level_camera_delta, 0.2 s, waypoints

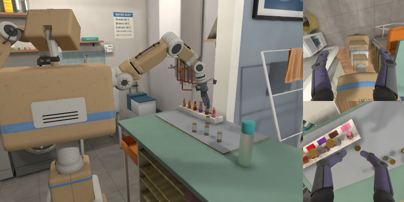R 321 377 1206, 25 97 1, 5 0 -100, 35, tips 0 -26 146, 0 25 147. L -610 216 1228, 0 100 0, 93 0 36, 126, tips 0 75 146, 0 -74 147. Base. Camera 501, -1 27 96, 100 2 0

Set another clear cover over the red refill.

R504528486500489500501t500500500i500500500 L501500500500500500500 B500500500
